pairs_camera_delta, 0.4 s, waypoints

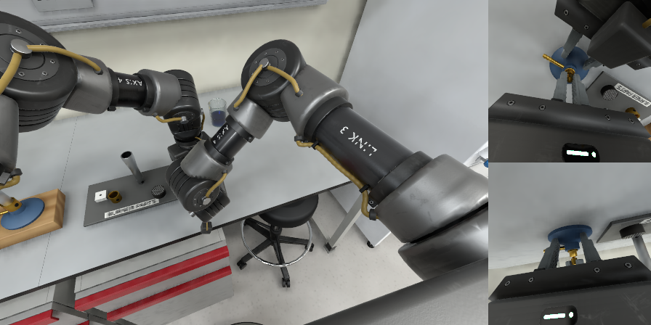R -131 79 677, -26 -1 97, -93 27 -24, 40. L -142 29 667, 0 67 74, -79 45 -41, 11. Camera 576, 0 -68 -73

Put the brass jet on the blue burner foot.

R: position x=+0 y=+0 z=+2 rotation rx=-0.1 ry=+0.3 rz=-0.2 | L: position x=+0 y=+2 z=+1 rotation rx=+0.0 ry=+0.2 rz=+0.3 grip=+13
